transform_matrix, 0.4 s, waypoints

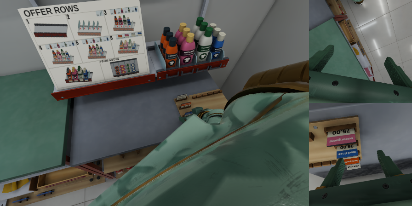R 216 -369 883, 57 -19 -80, 32 95 1, 70. L 324 379 1350, 1 1 -100, -43 90 0, 110. Base. Head -41 56. Camera 90 -46 1456, 42 -36 -83, -66 -75 0
right matrix: -0.760 0.320 0.566 0.216 0.260 0.947 -0.186 -0.369 -0.596 0.006 -0.803 0.883; gripper: 0.070
left matrix: -0.902 -0.431 0.007 0.324 -0.431 0.902 0.005 0.379 -0.009 0.002 -1.000 1.350; gripper: 0.110
base: 0.000 0.000 0.000
head: -0.717 0.986

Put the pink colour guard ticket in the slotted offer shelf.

right matrix: -0.765 0.434 0.477 0.170 0.368 0.901 -0.230 -0.382 -0.529 -0.001 -0.848 0.873
